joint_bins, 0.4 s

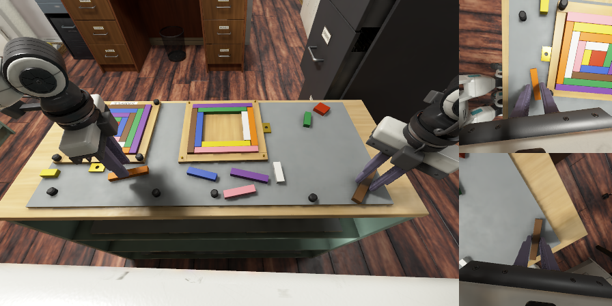R joints 112 72 -123 121 -90 76 86, 372 -329 31, 0 0 -100, -62 -78 0, 22. L joints 73 63 -73 121 84 -95 -18, 383 270 52, 0 0 -100, 96 27 0, 26. Torso joints 304. Base. Head 2 55. Camera 142 2 463, 58 2 -82, 3 -100 0

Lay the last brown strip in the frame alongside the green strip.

132 129 131 129 132 134 127 0 128 128 128 128 128 128 128 52 128 128 128 128 128 128
